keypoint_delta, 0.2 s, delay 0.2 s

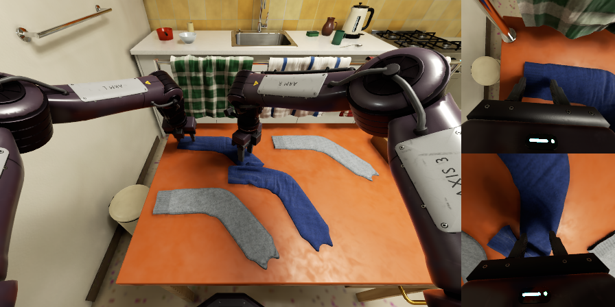R 56 484 463, 0 100 0, 62 0 78, 45. L -182 487 554, 0 94 34, 100 0 -1, 50. Base. Head 0 46. Camera 1359, 0 72 69, 100 0 0

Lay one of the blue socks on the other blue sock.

R500506500 L500506503500501499500500499 B500500500
